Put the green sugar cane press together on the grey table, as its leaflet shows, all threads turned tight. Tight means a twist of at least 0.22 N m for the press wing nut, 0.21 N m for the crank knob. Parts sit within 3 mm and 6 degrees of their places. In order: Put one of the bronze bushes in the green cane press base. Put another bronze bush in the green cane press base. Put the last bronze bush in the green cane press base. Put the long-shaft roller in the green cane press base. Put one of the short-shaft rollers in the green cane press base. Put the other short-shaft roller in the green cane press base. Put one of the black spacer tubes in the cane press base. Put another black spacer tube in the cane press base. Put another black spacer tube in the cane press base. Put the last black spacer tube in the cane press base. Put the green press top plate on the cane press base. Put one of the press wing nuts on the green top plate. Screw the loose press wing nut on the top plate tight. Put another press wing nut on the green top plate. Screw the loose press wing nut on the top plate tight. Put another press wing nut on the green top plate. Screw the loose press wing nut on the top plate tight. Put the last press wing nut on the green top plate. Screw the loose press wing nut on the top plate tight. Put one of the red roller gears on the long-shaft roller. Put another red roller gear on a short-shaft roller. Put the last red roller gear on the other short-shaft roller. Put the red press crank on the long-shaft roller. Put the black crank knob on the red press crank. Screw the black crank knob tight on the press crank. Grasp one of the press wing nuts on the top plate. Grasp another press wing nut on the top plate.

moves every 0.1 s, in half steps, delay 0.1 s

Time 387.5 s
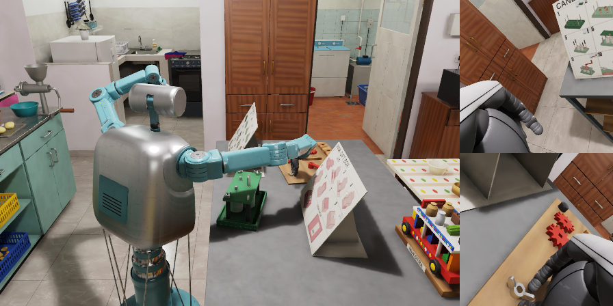C524 R579708653500600500488500599006t515531624i515562625m506543575e542646574 L425643720500600501436500423016t515475624i515432625m506456574e342623690

Rt500502500i500498500
Rt500504500i501495500
hold
Rt500503500i501495500
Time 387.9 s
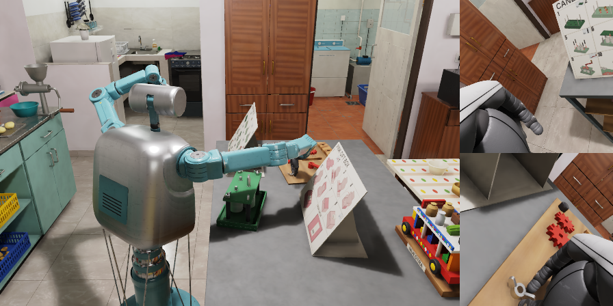C524 R579708653500600500488500599003t515534624i516559626m506543575e542647574 L425643720500600501436500423016t515475624i515432625m506456574e342623690

Rt500503500i500495500
Ri500495500
Rt499503501i500495500
Rt500503501
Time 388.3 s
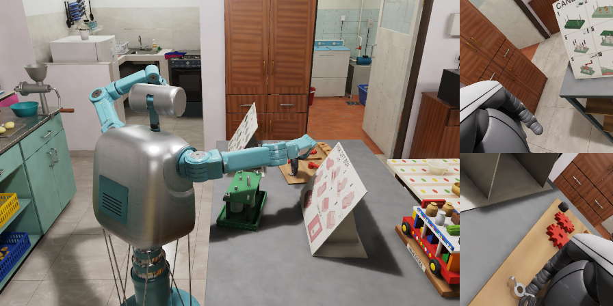C524 R579708653500600500488500599000t516537624i516554626m506543575e542647574 L425643720500600501436500423016t515475624i515432625m506456574e342623690

Rt500501500
Rt501505497i501493497m500500498
Rt501509496i502490496m500500497
Rt501510496i502490496m500500497
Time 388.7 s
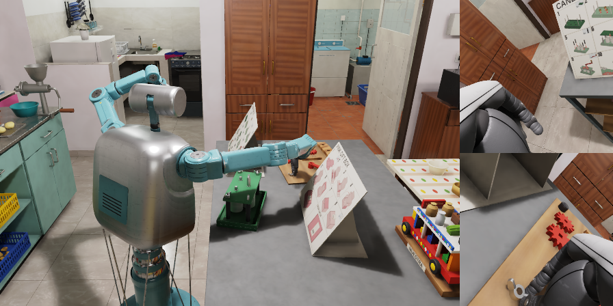C524 R579708653500600500488500599000t515537624i517552626m506543574e542646574 L425643720500600501436500423016t515475624i515432625m506456574e342623690

Rt501511497m500500497
R500494500m500500497
R500488500m500500497
R500480500i501490496m500500497
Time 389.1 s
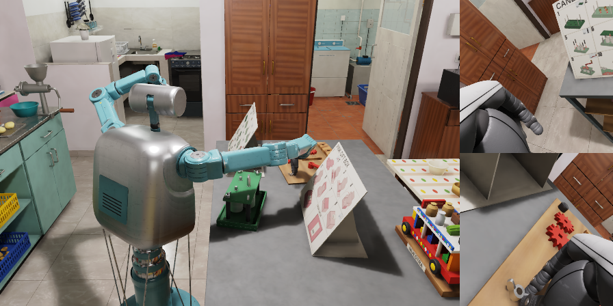C524 R579707653500600500488500599000t515538624i517552625m506543570e542646574 L425643720500600501436500423016t515475624i515432625m506456574e342623690

R500474500
R500468500m500500497
R500466500
R500474500501500502500t502509497m500500497
